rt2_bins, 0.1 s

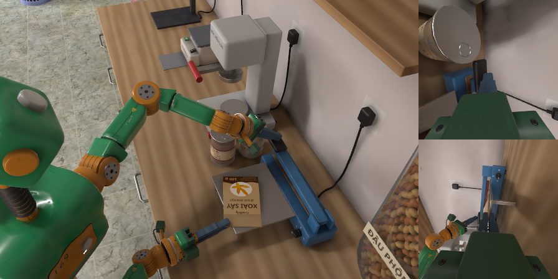R 359 283 64, 57 82 -1, 0 -1 -100, 2. L 389 585 132, 53 62 -57, 37 44 82, 0. Camera 543 -193 930, -30 62 -73, 90 44 0

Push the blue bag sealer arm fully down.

0 128 128 128 128 128 128 255 131 124 145 129 127 128 254
